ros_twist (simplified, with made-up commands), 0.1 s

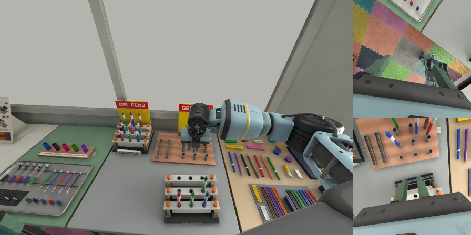R 492 -209 179, 19 -6 -98, -31 -95 -1, 25. L 327 382 237, 1 1 -100, 0 -100 -1, 110. Base. Head -16 36. Camera 118 -24 649, 78 -22 -59, -27 -96 0

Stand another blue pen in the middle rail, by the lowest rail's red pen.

right_twist: {linear: {x: 0.220, y: -0.002, z: -0.011}, angular: {x: -0.07, y: -0.21, z: -0.07}}
right_gripper: {position: 0.025}
left_twist: {linear: {x: 0.000, y: 0.000, z: 0.000}, angular: {x: 0.00, y: 0.00, z: 0.00}}
left_gripper: {position: 0.110}
cmd_vel: {linear: {x: 0.000, y: 0.000}, angular: {z: 0.00}}
head: {pan: 0.00, tilt: 0.00}
